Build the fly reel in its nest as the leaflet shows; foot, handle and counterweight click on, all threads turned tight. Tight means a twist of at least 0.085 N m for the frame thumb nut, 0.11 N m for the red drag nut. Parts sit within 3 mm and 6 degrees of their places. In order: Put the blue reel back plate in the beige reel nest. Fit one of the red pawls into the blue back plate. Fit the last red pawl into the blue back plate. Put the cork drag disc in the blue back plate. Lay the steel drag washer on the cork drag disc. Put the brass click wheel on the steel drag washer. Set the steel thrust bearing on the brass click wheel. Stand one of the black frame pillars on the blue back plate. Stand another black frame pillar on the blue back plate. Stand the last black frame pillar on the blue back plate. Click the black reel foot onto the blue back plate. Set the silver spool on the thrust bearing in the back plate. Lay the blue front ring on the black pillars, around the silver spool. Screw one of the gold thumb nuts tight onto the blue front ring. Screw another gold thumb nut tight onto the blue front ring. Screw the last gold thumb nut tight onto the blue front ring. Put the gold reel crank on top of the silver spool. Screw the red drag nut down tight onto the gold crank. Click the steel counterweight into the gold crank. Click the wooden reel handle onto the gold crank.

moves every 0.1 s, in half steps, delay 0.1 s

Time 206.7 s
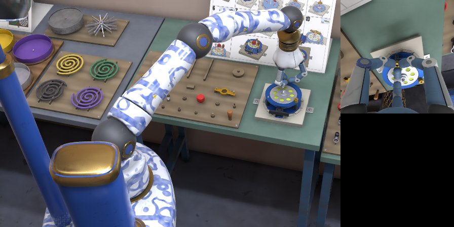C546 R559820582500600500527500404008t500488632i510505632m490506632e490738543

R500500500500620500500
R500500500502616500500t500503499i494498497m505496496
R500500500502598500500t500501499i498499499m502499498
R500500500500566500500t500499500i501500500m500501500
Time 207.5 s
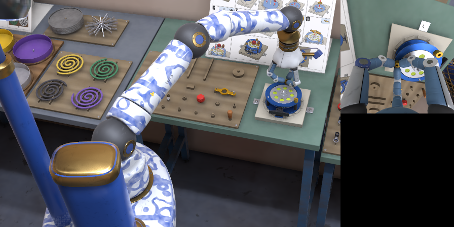C546 R559820582500600500446500416012t500485632i512506632m488507632e488740545

R500500500498380500500t500498500m498501500
R500500500500378500500
R500500500500380500500
R500498500500380500500
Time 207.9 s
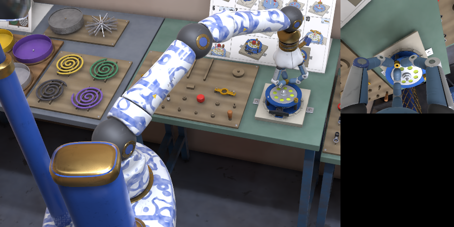C546 R559821583500600500528500404017t500483632i514508632m486508632e490739543

R500498498500380498500
R500498500500378498500e502494494
R498500500498380500500
R500502500498378500500
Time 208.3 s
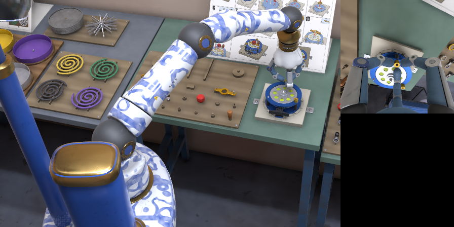C546 R559820582500600500591500460017t500483632i514508632m486508632e491737541

R500500498498378500500
R500498500498380500500
R500498500498380500500
R500500500500378500500
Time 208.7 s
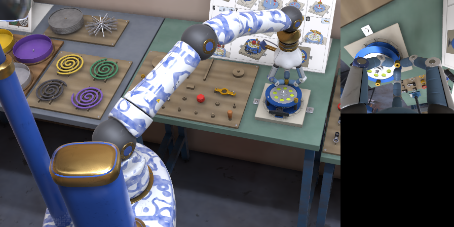C546 R559820583500600500590500544017t500483632i514508632m486508632e493736538

R500500500500380500500
R500500500498380500500
R500500500498380500500
R498500500498378500500
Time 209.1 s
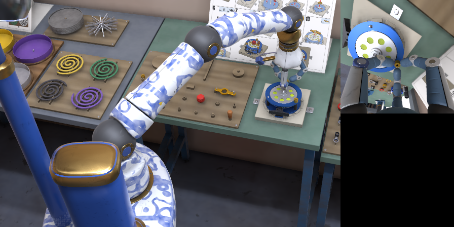C546 R559821582500600500534500594017t500483632i514508632m486508632e495736536

R500498500500378498500
R500498500500378498500
R500500500498380500500
R500500500498380500500
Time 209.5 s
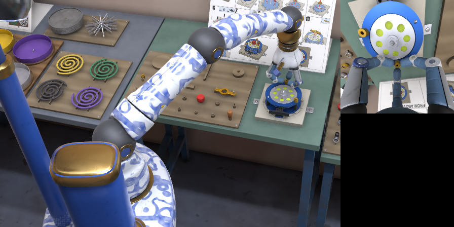C546 R559820583500600500450500586017t500483632i514508632m486508632e498735532

R500500500498378500500
R498500500498380500500
R498500500498380500500
R500500500500384498500t500503500i498499500m502499500
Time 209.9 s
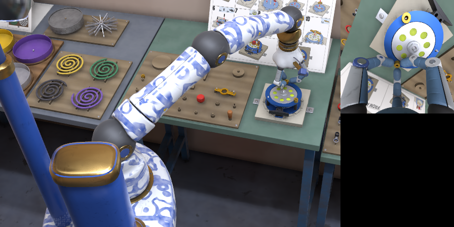C546 R558821583500600500400500507017t500483632i514508632m486508632e500736530

R502498498500402498500t500505500i496498500m504498500
R500498500500428500500i496498500
R500500500500462500500t500504500i496498500m504498500
Rt500499500i496498500m499500500
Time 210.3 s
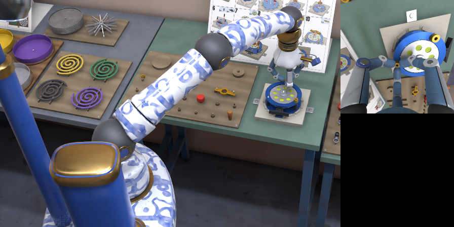C546 R558820583500600500416500446010t500487632i511507633m489507633e502736528

Rt500500499i499499499m501499499
Rt500502498i497498497m504498497
R500500502500504500500t500504498i496498496m506497496
R500500500500524500500
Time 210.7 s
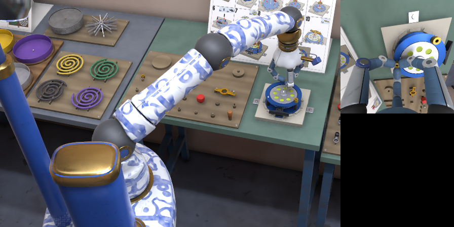C546 R558820583500600500416500445009t500487632i510506632m489506632e502736527

R500500500500550500500i497498498m504498498
R500500500500582500500t500502499
R500500500502606500500
R500500500502618500500
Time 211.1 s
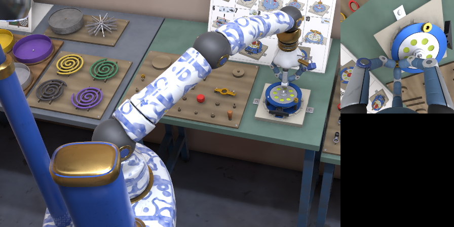C546 R558820583500600500401500486008t500488632i510506632m490506632e501736529

R500500500502620502500m503497498
R500502500502620502500
R500502498500622502500
R500502498500622500500
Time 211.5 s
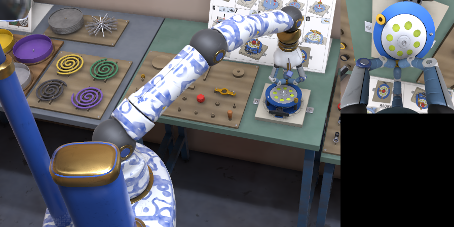C546 R559820583500600500425500566008t500488632i511505632m490506632e499735531

R500502500502620500500
R500502500502620500500
R500502500502622502500
R500502500502622502500
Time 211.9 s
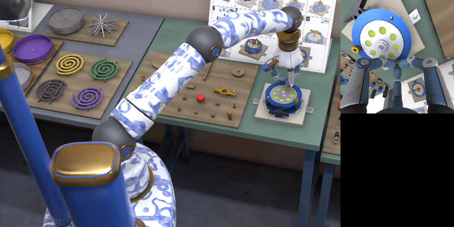C546 R559820583500600500503500600008t500488632i511505632m490506632e496735534

R498502500502620502500
R498502500500620500500
R500502500500620500500
R500502500502622500500
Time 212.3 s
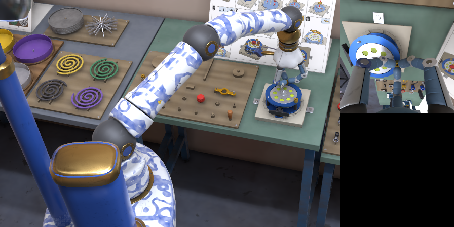C546 R559820582500600500578500562008t500488632i510506632m490506632e494736537

R500502500502622500500
R500502500502620502500
R500502500502620502500
R500502500500620500500
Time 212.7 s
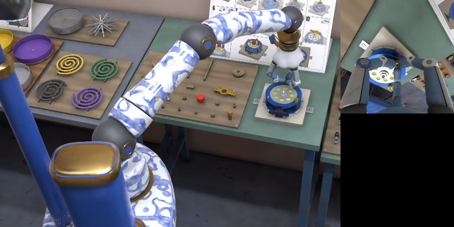C546 R559820582500600500600500490008t500488632i511505632m490506632e493737539

R500502502500620500500
R500502502500620500500
R500502500502622500500i496499498m502496498
R500502500502622500500
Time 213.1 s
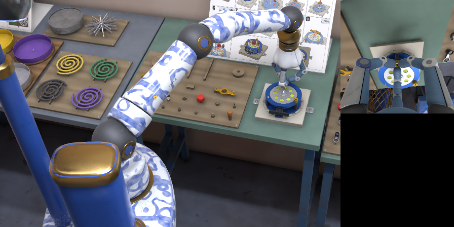C546 R559820582500600500557500418008t500488632i510505632m490506632e491738542

R500502500502620500500
R500502502500622500500
R500502502500616502500i497499498m502498498
R500502502500596502500t500501500i499500500m501499500
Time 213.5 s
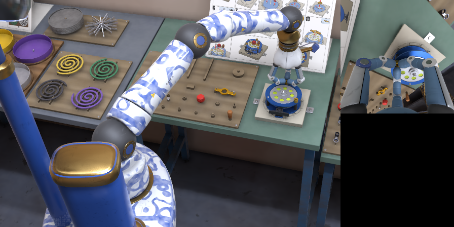C546 R559820582500600500463500407008t500488632i510506632m489506632e489739544

R500502500500566500500t500499500i501500500m500501500
R500502500500514500500t500498500i501501500m499501500
R500502500500464500500t500497500i502501500m498501500
R500502500500420500500t500497500i503502500m497501500
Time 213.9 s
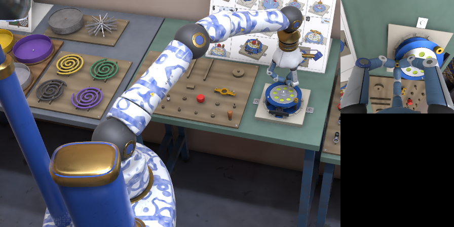C546 R559820582500600500436500423010t500487632i511506632m489506632e488740545

R500500500500394498500m497501500
R500498500500382498500m498501500
R500498500498378498500i502501500e504494496
R500500500498380500500t500499500
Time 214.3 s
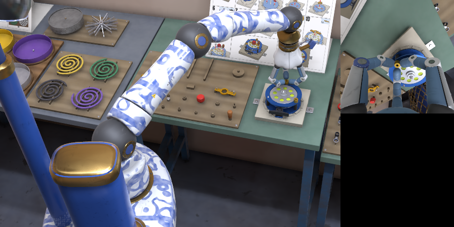C546 R559821582500600500506500400015t500484632i514508632m486507632e489739543

R500500500498380500500t500499501m499501501
R500500500500380500500i500500501
R500500500500380500500
R500498500498380500500
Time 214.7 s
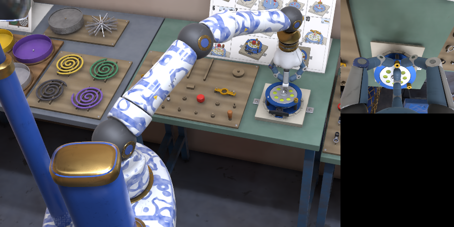C546 R559821582500600500580500440018t500483633i515508632m485508633e491738542

R500498498498380500500
R500500500500380500500
R500500500500380500500
R500500500498380500500
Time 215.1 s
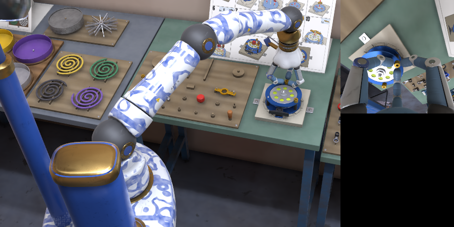C546 R559821582500600500597500522018t500483633i514508633m485508633e493736539

R500500500498380498500
R500500500498380500500
R498498500498380500500
R500500500500380500500
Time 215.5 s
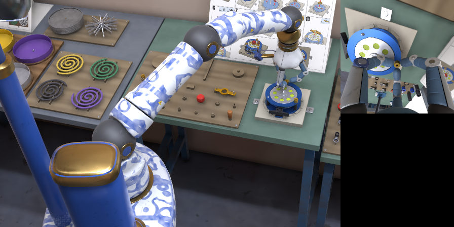C546 R559821583500600500555500583018t500483633i514508633m485508633e495736536

R500500500500380500500
R500500498498380500500
R498500500498380500500
R500498500498380500500
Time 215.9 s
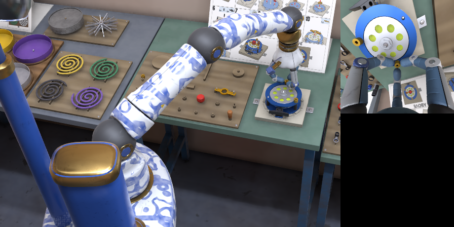C546 R559821582500600500462500593018t500483633i514508633m485508633e497735533

R500500500498378500500
R500500500500380500500
R500500500500380498500
R500498500500382498500
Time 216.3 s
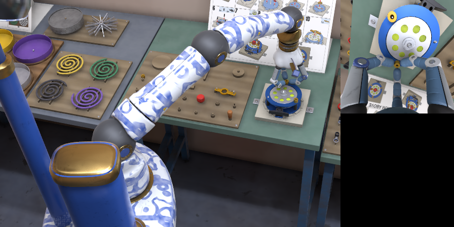C546 R559821583499600500405500530018t500483633i514508633m485508633e500736531

R500498500498384500500t500503500i497499500m503499500
R500500500498404500500t500505500i495497500m504498500
R500500500500430500500t500505500m505497500
R498500500500462500500t500505500i495497500m504497500
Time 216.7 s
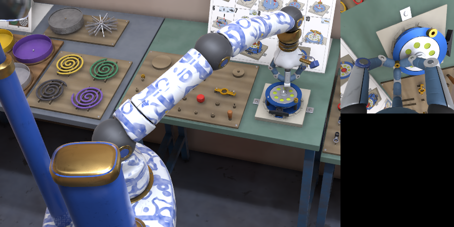C546 R559821583500600500410500457012t500486633i512507633m488507633e502736528

Rt500500499i500500499m505497500
Rt500502498i497498497m503499497
Rt500504497i494496495m505498495
R500500500500504500500t500506496i492495494m506497494
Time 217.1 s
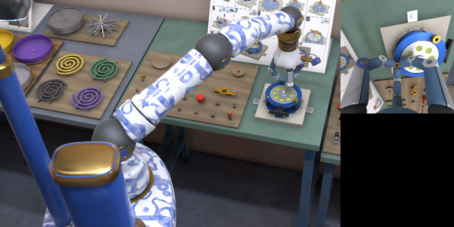C546 R558821583500600500415500447009t500487633i511506633m490506633e502736528

R500500500500524500500t500506496i491495494m507496494
R500500500500548500500t500506496m508496494
R500500500502580500500
R500500500502602500500t500507496i490494493m509495494
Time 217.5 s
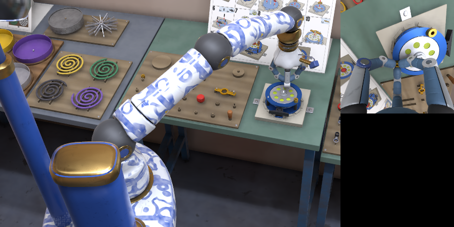C546 R558821583500600500405500469008t500488632i510506632m490506632e501736528

R500500500502614500500t500508495i489494492m510494493
R500500500500618500500t500509494i488493491m511493491
R500500500500618500500
R500500500502616500500
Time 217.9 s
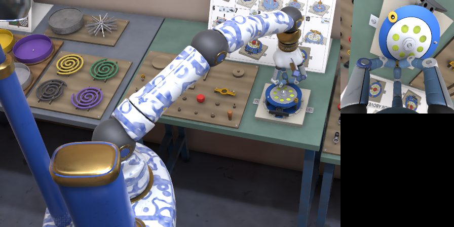C546 R558821583500600500413500549008t500488632i510506632m490506632e499735530

R500500500502616500500
R500500500502616502500
R500500500502616502500
R500500500500616500500
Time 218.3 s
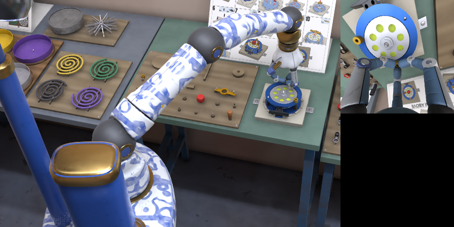C546 R559821583500600500478500598008t500488632i510506632m490506632e497735533

R500500500500618500500
R500500500502614500500
R500500500502600500500
R500500500502584500500
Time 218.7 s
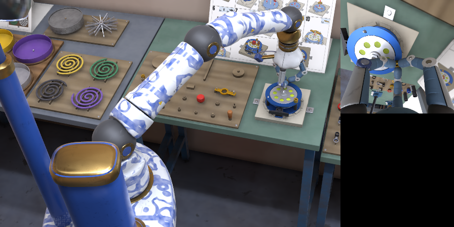C546 R559821582500600500557500582008t500488632i511505633m491507632e495735536

R500500500502576502500i486495491m510491491
R500500500500576502500t500508495i487496492m508491492
R500500500500576500500t500506496i489498494m506492494
R498500500500574500500
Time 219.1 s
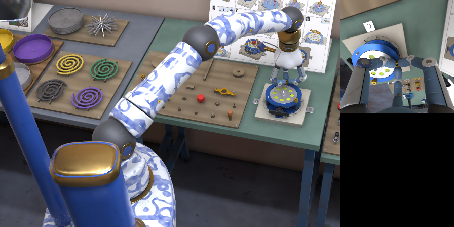C546 R559821582500600500592501539008t500488632i511504633m491507632e494736538

R500500500502576500500
R500500500500576500500m505491494
R500500500500576500500t500507495i488498492m506490493
R500502500500574500500t500508495i486497491m508490493
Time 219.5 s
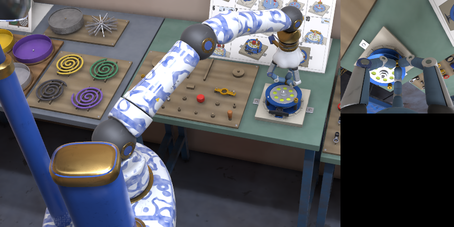C546 R559820582500600500599500486008t500488632i511504633m491508632e493737539

R500502500502576500500t500508494i485497490m509489491
R500502500500576500500
R500504500500576500500t500508495i484498490m509488491
R500504500500576500500i484499490
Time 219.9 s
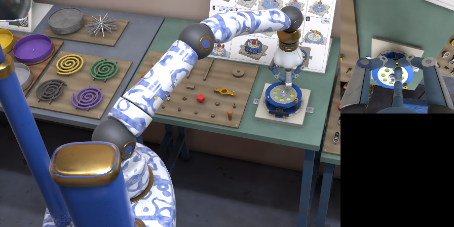C546 R559820582500600500577500437008t500488632i512503633m491508632e492737541

R500502500502576500500
R500502500502570500500m508487491
R500504500500546500500
Ri483500490m508486491
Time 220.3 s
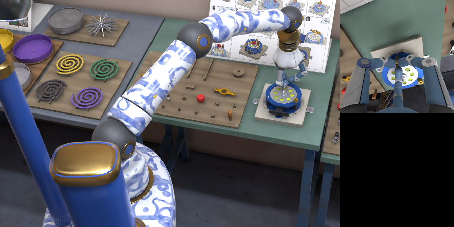C546 R559820582500600500537500407008t500488632i512503633m491508632e490738542

hold
hold
Rt500504498i492499496m505494496
R500504500500498500500t500501500i500499500m501500500
Rt500499500i501500500m499500500
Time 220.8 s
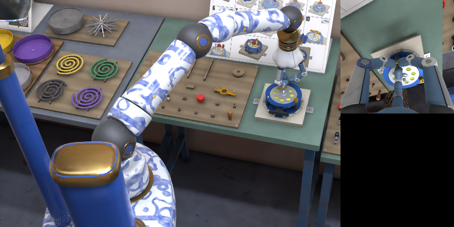C546 R559820582500600500533500406008t500488632i512503633m491508632e490738543

Rt500498500i502501500m498501500
Rt500497500i502502500m497501500
Rt500496500i503502500m496502500
Ri503502500m496502500
